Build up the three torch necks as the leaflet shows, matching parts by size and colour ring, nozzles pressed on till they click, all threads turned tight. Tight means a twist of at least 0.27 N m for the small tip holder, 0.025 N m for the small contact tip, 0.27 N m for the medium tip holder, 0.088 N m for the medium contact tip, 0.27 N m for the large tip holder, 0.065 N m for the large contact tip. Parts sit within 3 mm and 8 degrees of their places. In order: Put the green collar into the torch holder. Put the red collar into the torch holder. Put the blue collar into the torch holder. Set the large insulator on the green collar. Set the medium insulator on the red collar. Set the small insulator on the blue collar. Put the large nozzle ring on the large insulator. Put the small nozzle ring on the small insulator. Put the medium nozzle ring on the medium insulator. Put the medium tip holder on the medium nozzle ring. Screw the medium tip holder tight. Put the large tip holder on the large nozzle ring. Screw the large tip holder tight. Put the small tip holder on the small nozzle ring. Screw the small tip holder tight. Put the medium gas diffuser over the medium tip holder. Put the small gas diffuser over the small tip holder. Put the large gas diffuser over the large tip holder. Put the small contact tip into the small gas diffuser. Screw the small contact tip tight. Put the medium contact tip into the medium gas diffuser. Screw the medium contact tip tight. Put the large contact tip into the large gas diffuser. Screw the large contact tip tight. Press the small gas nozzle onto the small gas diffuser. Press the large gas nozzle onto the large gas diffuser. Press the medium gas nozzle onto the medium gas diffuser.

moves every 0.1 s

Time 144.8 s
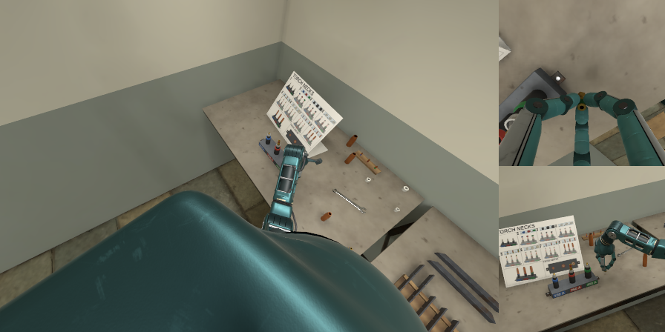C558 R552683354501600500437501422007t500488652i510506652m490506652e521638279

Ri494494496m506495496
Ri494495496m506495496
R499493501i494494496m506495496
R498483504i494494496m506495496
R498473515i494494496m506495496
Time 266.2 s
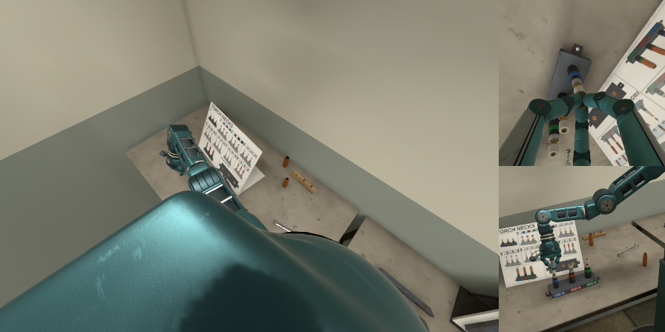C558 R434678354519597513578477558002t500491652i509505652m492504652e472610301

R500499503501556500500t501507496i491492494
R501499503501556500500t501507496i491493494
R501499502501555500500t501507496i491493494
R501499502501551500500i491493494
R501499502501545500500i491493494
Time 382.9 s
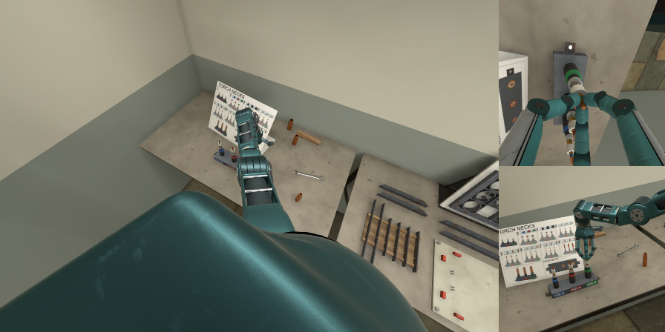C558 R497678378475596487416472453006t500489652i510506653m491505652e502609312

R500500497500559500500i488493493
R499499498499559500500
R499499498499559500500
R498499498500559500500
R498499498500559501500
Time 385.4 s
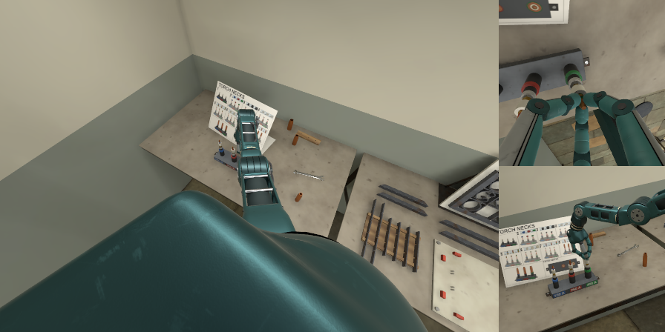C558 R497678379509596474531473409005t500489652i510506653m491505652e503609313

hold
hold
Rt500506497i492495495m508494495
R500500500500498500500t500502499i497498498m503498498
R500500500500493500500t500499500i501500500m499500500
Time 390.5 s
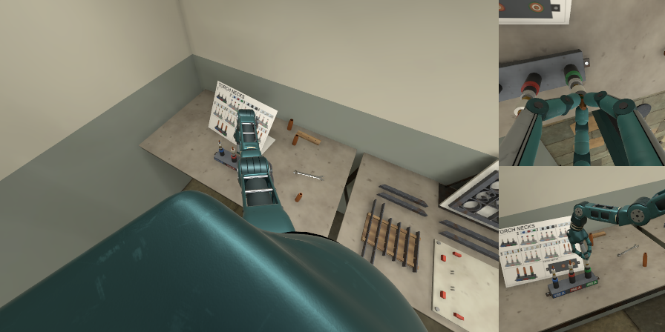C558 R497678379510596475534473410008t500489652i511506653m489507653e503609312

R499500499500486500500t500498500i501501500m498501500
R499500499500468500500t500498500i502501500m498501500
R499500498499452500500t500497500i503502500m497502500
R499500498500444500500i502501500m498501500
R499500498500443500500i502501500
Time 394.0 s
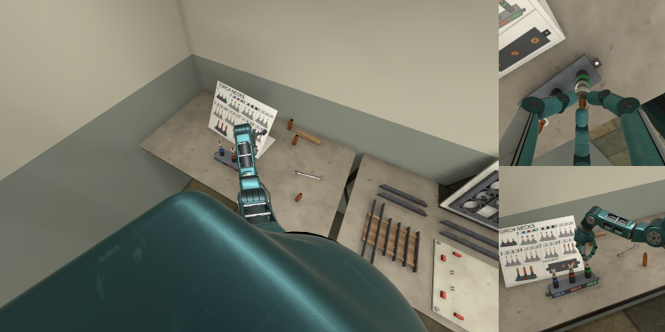C558 R497678378500600500489501401017t500483653i514508653m486508653e503628295

hold
hold
hold
R500500499t500504500i497498500m503498500
R500501499t500506500i495497500m505497500
hold
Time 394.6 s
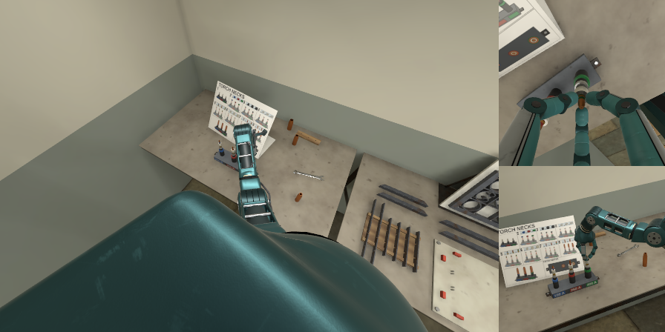C558 R497679378500600500488500401011t500486653i512507653m488507653e503628295

Rt500506500i495497500m505497500
Rt500500499i499499500m505497500
Rt500508495i490494494m510494494
Rt500522486i474485479m526485479
Rt500528482i468482472m531482472
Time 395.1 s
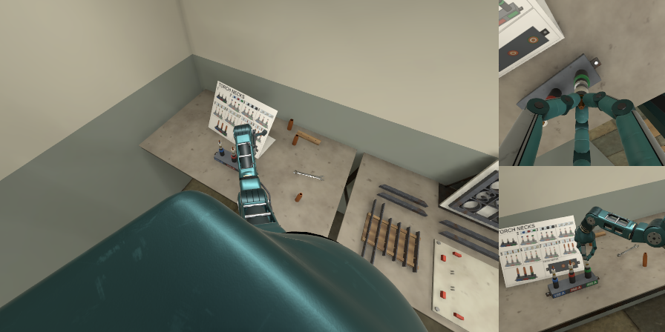C558 R497679378500600500488500401004t500489652i509505652m492505652e503628295

R501499500500504500500i469482474
R501499500500523500500t500526483i470482474m529483474
R500499500500543500500
R500499500500552500500
R500499500500549500500
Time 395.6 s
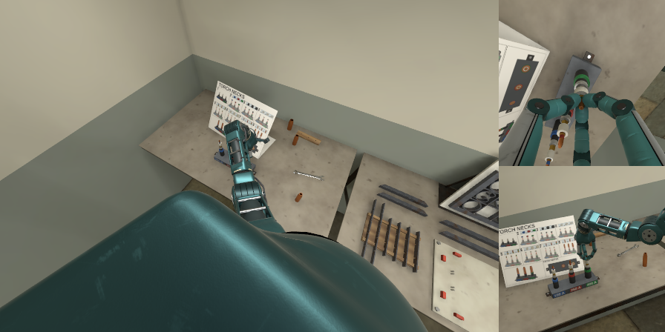C558 R497679378500600500433500426003t500489652i509505652m492504652e499624299

R501498500500533500500t500529480i467480469m532481469
R501498500500515500500t500532477i464479465m535479465
Rt500535473i461477459m538478459
Rt500534474i461477459m537478460
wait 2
Rt500519489i477486483m522487483
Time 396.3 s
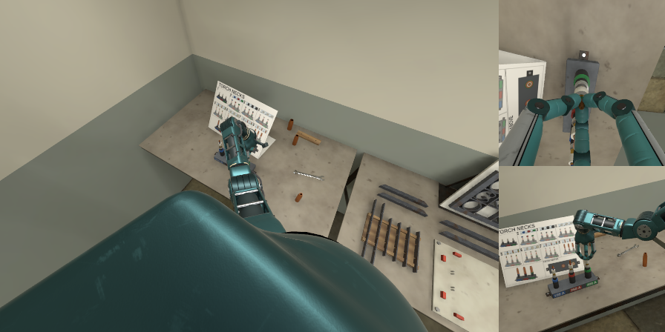C559 R497679378500600500419500442003t500490652i509505652m493504651e496620303

Rt500500501i499500500m501500500
Rt500499500i501500500m499500500
R501499499t500499500i501500500m499501500
Rt500499499i501500499m500500499
Rt500498499i502501499m499500499
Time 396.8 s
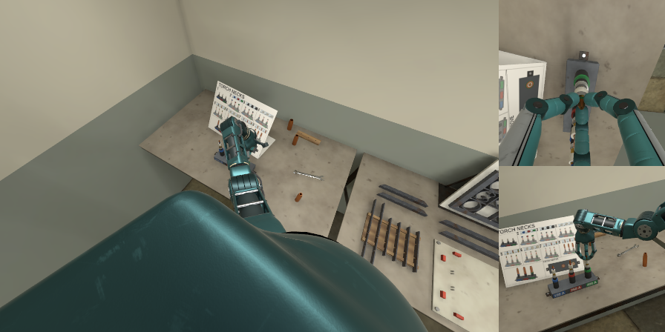C558 R497678378500600500419500442009t500487652i511506652m489506653e496620303

Rt500492500i506504500m494504499
Rt500493500m492504499
Rt500496500m494503500
hold
Rm500500501
hold
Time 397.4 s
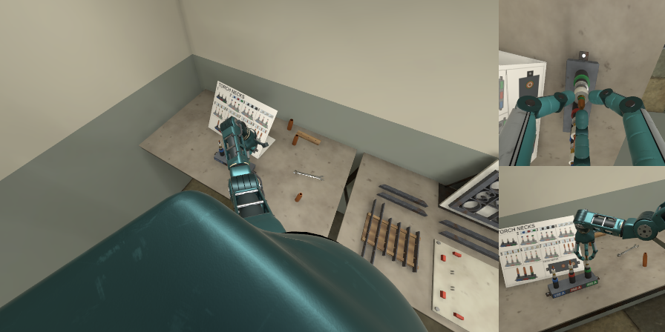C558 R497678378500600500419500442023t500480652i517510652m482510652e496620303

R500494500
R500485500
R507481495t500494500i506503500m495503500
R519483487500501500500t500493500m494503500
R531491478
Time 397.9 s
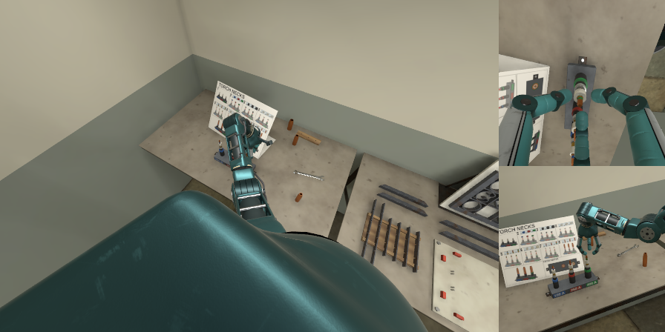C558 R502671374500600500418500443033t500475652i521512652m479512653e499623300

R539499472500501500500
R544505469
R545508469500502500500
R544510469
R544511469499501499500
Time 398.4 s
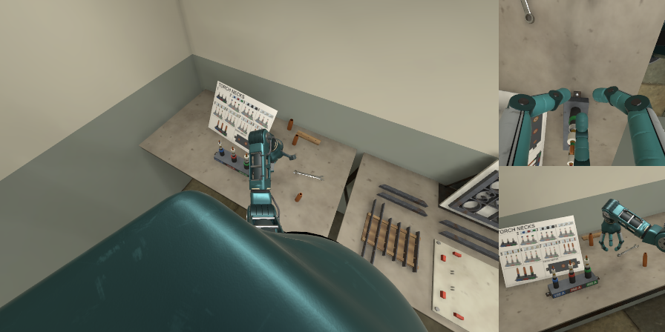C558 R526675358499600501417500444036t500473652i522513653m477513653e509635286

R544512469499501499500
R544512469
R544512469500502500500
R543513470
R542516470
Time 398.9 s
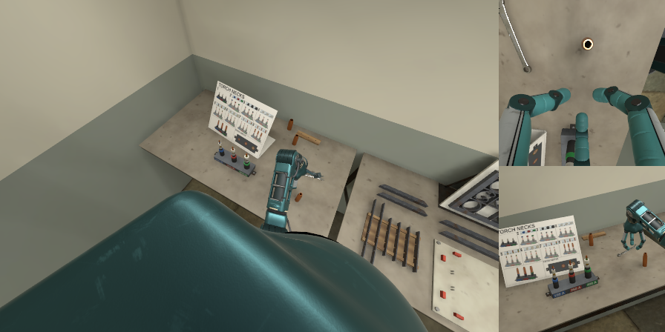C558 R547681343499600501416500446036t500473652i522513653m477513653e517642271

R541519471499501500500
R534519476500502500500
R522518485
R511514492
R504506497500500499500
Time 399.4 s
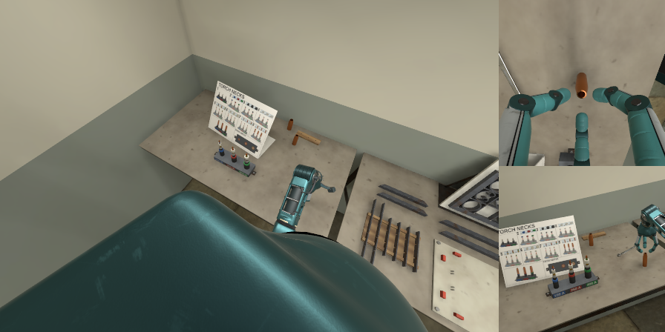C558 R562690332499600500415499448036t500473652i522513653m477513653e520644264

hold
hold
hold
hold
R500510500
R500521501
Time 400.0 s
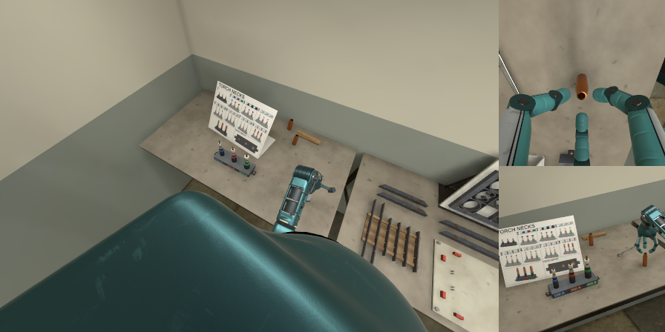C558 R562692332500600500415500448036t500473652i522513653m477513653e520644263

R500527500
R500527500t500502501i497498500m503498500
R500522500t500504501i495497500m505497500
R500515500t500505500
R500508500t500506500i495497500m505497500
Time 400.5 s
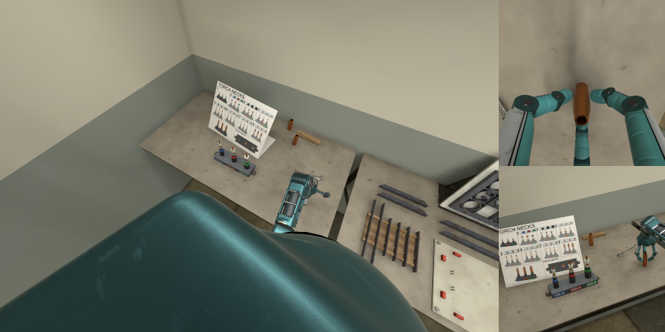C558 R562704332500600500415500448028t500477653i519511653m481511653e519644263

Rt500506500i495497500m505497500
Rt500505500i495497500m505497500
Rt500501499i499499499m501499499
R500498500t500505497i494496496m506496496
R498490501500499500500t500509495i489493493m511493493
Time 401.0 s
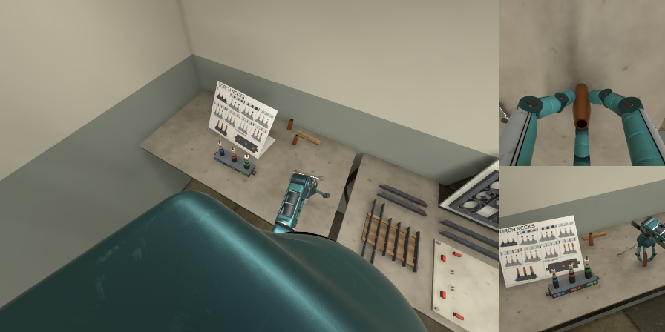C558 R562705332500600500415500448021t500481652i516509653m484509653e519644263

R494480504500498500500t500512495i485491492m515492492
R483472511500494500500i486492493
R472467519500491500500
R464467524500488500500
R461470525499487500500
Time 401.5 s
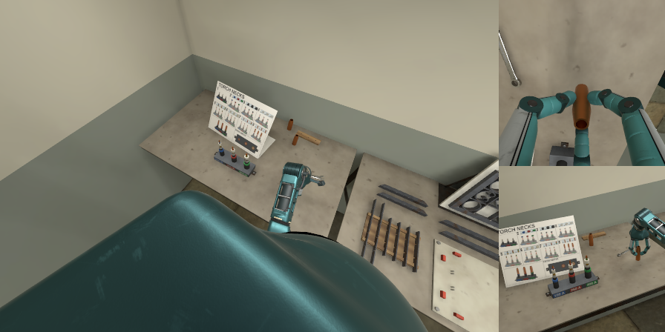C558 R551690339500600501422501437019t500482652i515509652m485509652e517644266

R461472526499487500500
R462474525500487501500
R470480519500490501500
R480487513500493501500
R490494506
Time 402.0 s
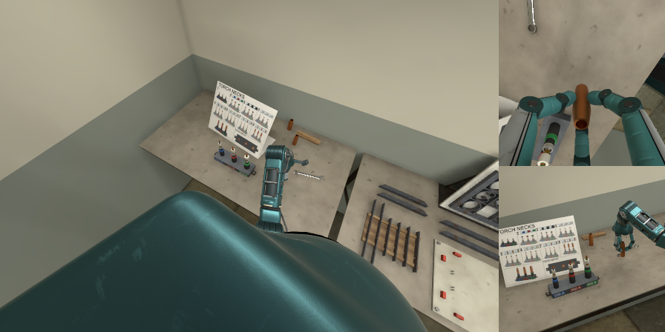C558 R534678350500600500437500423019t500482652i515509652m485509652e514641274

R497497502
hold
hold
B501500501
B506500507
